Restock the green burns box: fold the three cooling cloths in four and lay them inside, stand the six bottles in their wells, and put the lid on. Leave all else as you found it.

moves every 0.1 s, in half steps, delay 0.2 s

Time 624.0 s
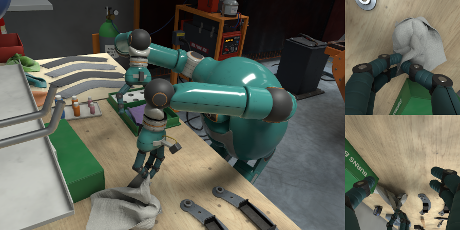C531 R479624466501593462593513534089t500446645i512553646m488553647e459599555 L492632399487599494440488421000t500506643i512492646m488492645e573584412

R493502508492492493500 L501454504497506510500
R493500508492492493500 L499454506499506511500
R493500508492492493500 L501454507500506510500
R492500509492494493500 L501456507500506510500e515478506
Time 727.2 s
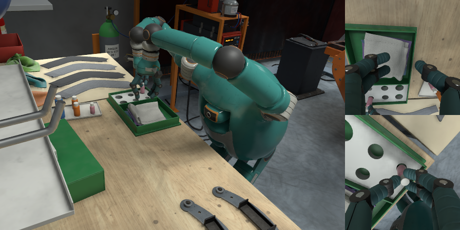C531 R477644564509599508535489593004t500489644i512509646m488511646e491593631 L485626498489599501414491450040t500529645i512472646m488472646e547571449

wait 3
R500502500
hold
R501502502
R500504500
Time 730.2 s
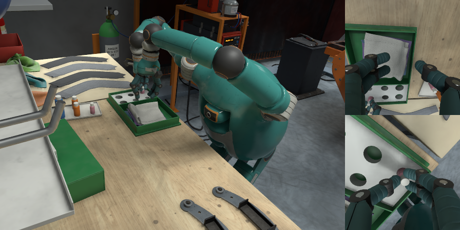C531 R477650564509599509535489593004t500489644i512509646m488511646e491593631 L485626498489599501414491450040t500529645i512472646m488472646e547571449

Rt500495500i500507500m500505500
Rt500494500i500507500m500505500
Rt500495501i500505501
Ri500503501
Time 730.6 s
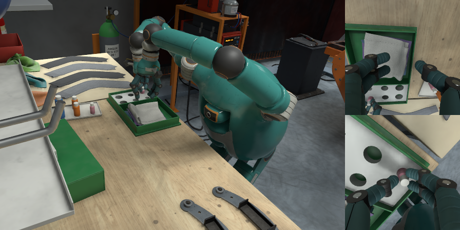C531 R477650564509599509535489593015t500484644i512515646m488516646e491593631 L485626498489599501414491450040t500529645i512472646m488472646e547571449

hold
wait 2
R500486500
R499474498
R491466492
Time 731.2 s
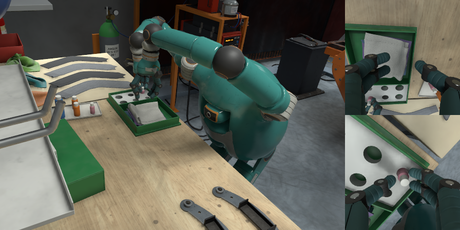C531 R477649564509599509535489593020t500481645i512518647m488519646e491593631 L485626498489599501414491450040t500529645i512472646m488472646e547571449

R481464482
R465470469
R453478458497500500500t500498500i500502500m500501500
R446486456494498499500
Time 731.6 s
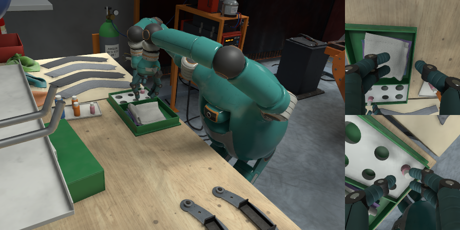C531 R473641560509599509535489593020t500481645i512518647m488519646e484595627 L485626498489599501414491450040t500529645i512472646m488472646e547571449

R446492456494498499500t500498500i500502500m500502500
R447496455492500499500
R447496455492500499500t500498500i500502500m500502500
R447496455492500499500
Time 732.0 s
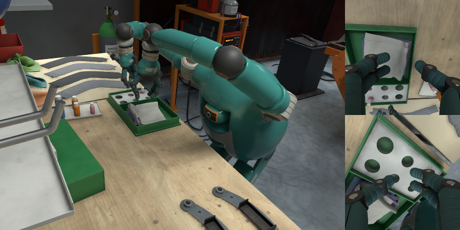C531 R463639551510599505534492594024t500479645i512520647m488520646e476599620 L485626498489599501414491450040t500529645i512472646m488472646e547571449

R446498453490500500500t500498500i500502500m500502500
R447500455493500501500e472512461
R447500455494500502500
R447502455496500501500
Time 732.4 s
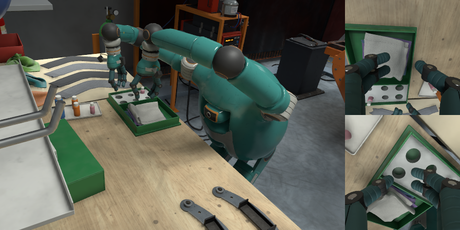C531 R451638541511599498534498594028t500477645i512522647m488522646e468604611 L485626498489599501414491450040t500529645i512472646m488472646e547571449

R447506455
R447510455
R448512456e480508448
R454512460e485498451
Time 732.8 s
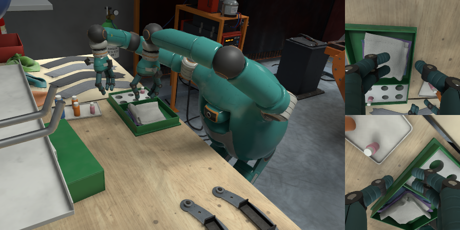C531 R440639531512599496534500594029t500477645i512522647m488522646e461607599 L485626498489599501414491450040t500529645i512472646m488472646e547571449

R459512463500500503500e488498456
R468512472e491506466
R477508480e492502471
R487502490
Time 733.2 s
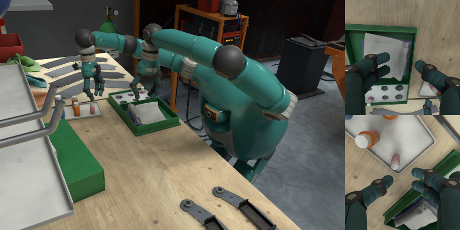C531 R430642521512599496534500594029t500477645i512522647m488522646e457608586 L485626498489599501414491450040t500529645i512472646m488472646e547571449

hold
hold
hold
R500504500
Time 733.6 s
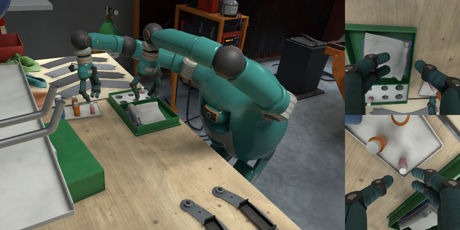C531 R428642520511599496534500594029t500477645i512522647m488522646e457608584 L485626498489599501414491450040t500529645i512472646m488472646e547571449

R500506500i500499500
R500510500t500504499i500497499m500498500
R498514501t500502500i500499500
R498518501t500503500i500498500
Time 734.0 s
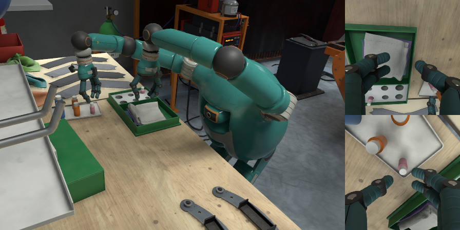C531 R428644520511599496534500594028t500477645i512522647m488522646e457608585 L485626498489599501414491450040t500529645i512472646m488472646e547571449

R498520501t500500501
R500518500t500502500i500498500m500498500
R500514500t500499500i500500501m500500501
R500512500i500501500
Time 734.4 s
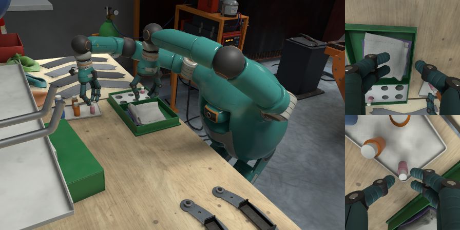C531 R428647520511599496534500594024t500479645i512520646m488521646e457610585 L485626498489599501414491450040t500529645i512472646m488472646e547571449

R498510501t500499500i500501500
hold
R500500500
hold
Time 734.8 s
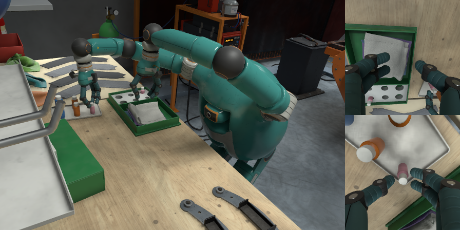C531 R428650520511599496534500594025t500479645i512520647m488521647e457611586 L485626498489599501414491450040t500529645i512472646m488472646e547571449

hold
Rt500501500i500499500m500497499
Rt500505499i500496499m500495499
Rt500501500i500499500m500498499
Rt500504499i500497499m500496499
Rt500499500i500501500m500500501
Rt500503500i500498500m500498500
Rt500502501
Rt500501500i500499500
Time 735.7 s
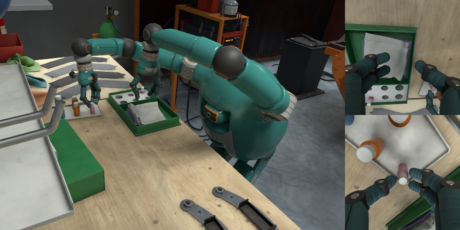C531 R428649520511599496534500594017t500483645i512518646m488516646e457611586 L485626498489599501414491450040t500529645i512472646m488472646e547571449

Rt500504499i500496499m500495499
Rt500501500i500500501m500499500
Rt500504499i500498499m500498499
Rt500499501i500501501m500501501
Rt500502499i500498499m500498499
Rt500500501i500498501m500499501
Rt500501500i500499500m500499500
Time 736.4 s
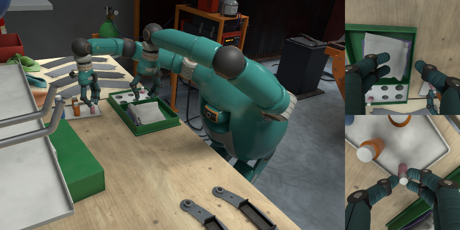C531 R428649520511599496534500594012t500486645i512516646m488514646e457611586 L485626498489599501414491450040t500529645i512472646m488472646e547571449

Rt500504499i500497499m500498499
Rt500501500i500499500m500499500
Rt500503499i500497499m500498499
Rt500505498i500496499m500496499
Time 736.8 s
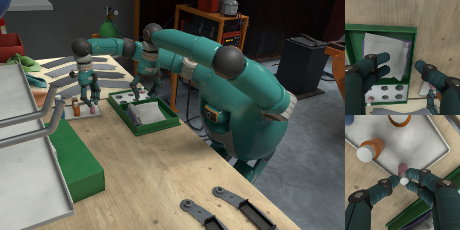C531 R428649520511599496534500594008t500488645i512514646m488512646e457611586 L485626498489599501414491450040t500529645i512472646m488472646e547571449

Rt500503499i500498499m500497499
Rt500501500i500499500m500498500
Rt500501500i500498500
Rt500503499m500498499
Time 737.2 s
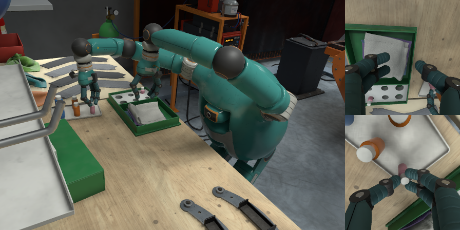C531 R428649520511599496534500594005t500489644i512512646m488511646e457611586 L485626498489599501414491450040t500529645i512472646m488472646e547571449

Rm500497499
Rt500504499i500497499
hold
Rm500496499
Rt500504498i500496499
Rt500505498
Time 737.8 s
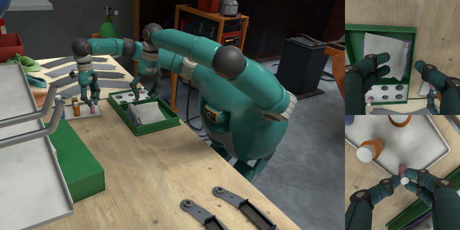C531 R428649520511599496534500594005t500489645i512511646m488511646e457611586 L485626498489599501414491450040t500529645i512472646m488472646e547571449

Rm500496499
hold
Ri500496498
Rt500506498i500495498m500495498
R500494500
R500484500
R503474500
R508466504t500506497m500495498
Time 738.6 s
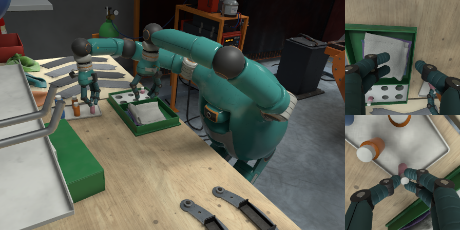C531 R428649520511599496534500594004t500490645i512511646m488510646e457610586 L485626498489599501414491450040t500529645i512472646m488472646e547571449

R519462511i500495498
R535462519t500507497m500494498
R544470524
R548480526504500499500
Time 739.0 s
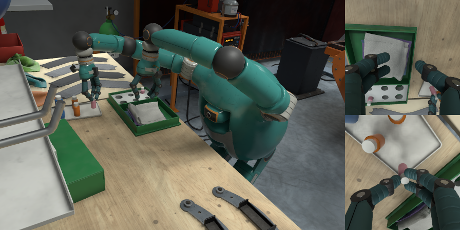C531 R430642521511599496534500594003t500490644i512511646m488510646e457608586 L485626498489599501414491450040t500529645i512472646m488472646e547571449

R548490526
R550492525504500499500
R552494528504500499500
R553494530506500501500
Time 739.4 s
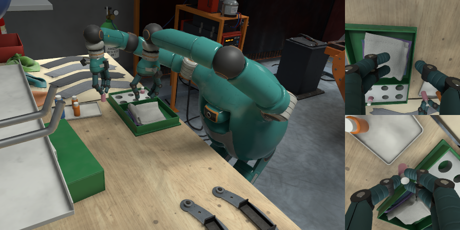C531 R440637527511599498534499594003t500490644i512511646m488510646e459605594 L485626498489599501414491450040t500529645i512472646m488472646e547571449

R553496530504500499500
R555496528504500499500
R554498527504500499500
R553500530
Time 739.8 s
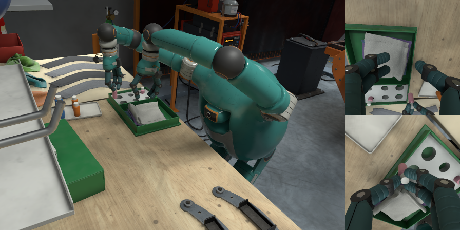C531 R453636534510600501534495594003t500490644i512511646m488510646e464603603 L485626498489599501414491450040t500529645i512472646m488472646e547571449

R553502530
R555502531
R556502530
R553504530
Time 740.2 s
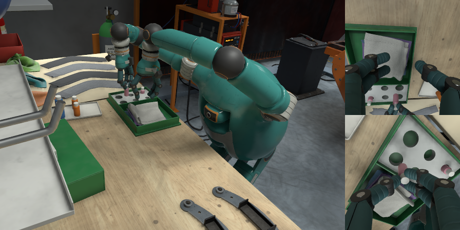C531 R463636540509600503534494594003t500490644i512511646m488510646e467601609 L485626498489599501414491450040t500529645i512472646m488472646e547571449

R551506526
R548506526500500497500
R544510524
R536516520
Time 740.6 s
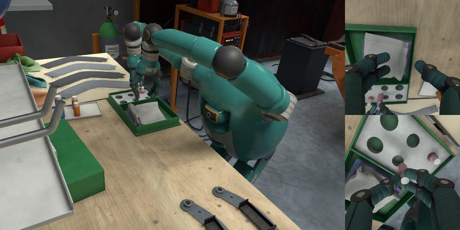C531 R474637547509600503534494594003t500490644i512511646m488510646e474599617 L485626498489599501414491450040t500529645i512472646m488472646e547571449

R527520515
R519522511
R511516507
R504508502
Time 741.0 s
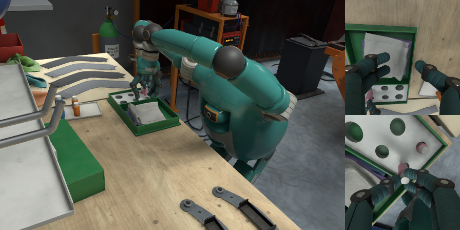C531 R483641551510599503534494594003t500490644i512511646m488510646e479597623 L485626498489599501414491450040t500529645i512472646m488472646e547571449

hold
hold
hold
hold
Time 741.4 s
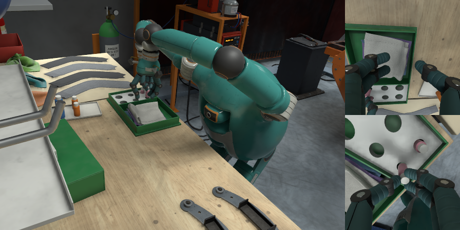C531 R484643552510599503534494594003t500490644i512511646m488510646e481596624 L485626498489599501414491450040t500529645i512472646m488472646e547571449

hold
R499500498
R500502497
hold
R500502500
R500504500
R500506500
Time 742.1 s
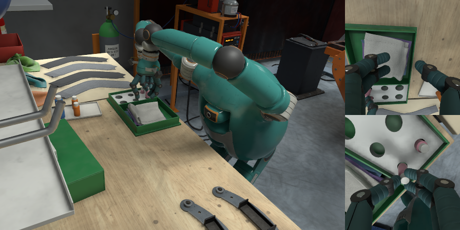C531 R484643552510599503534494594003t500490644i512511646m488510646e480596624 L485626498489599501414491450040t500529645i512472646m488472646e547571449

R500506500
R500506500
R500508500
R500508500
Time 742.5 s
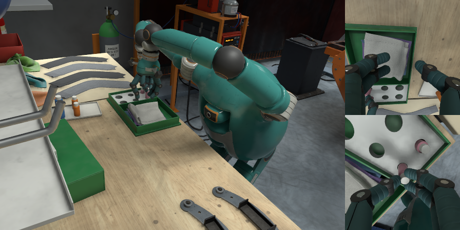C531 R484644552510599503534493594003t500490644i512511646m488510646e480596624 L485626498489599501414491450040t500529645i512472646m488472646e547571449

R500510500
R500510500
R500512500
R500512500
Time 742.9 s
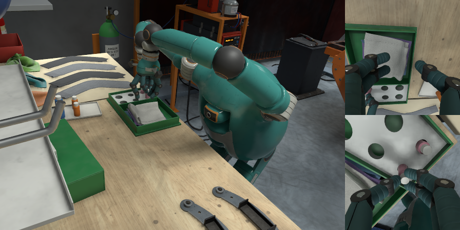C531 R484646552510599503534494594003t500490644i512511646m488510646e481597624 L485626498489599501414491450040t500529645i512472646m488472646e547571449

R500510500
R500510500
R500512500
R500500500
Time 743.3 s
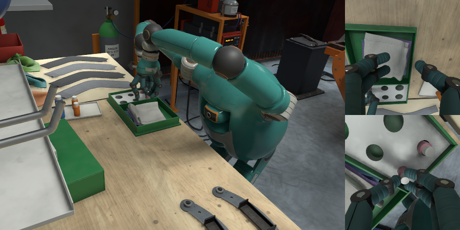C531 R484649552510599503534494594003t500490644i512511646m488510646e481597624 L485626498489599501414491450040t500529645i512472646m488472646e547571449

hold
hold
hold
hold
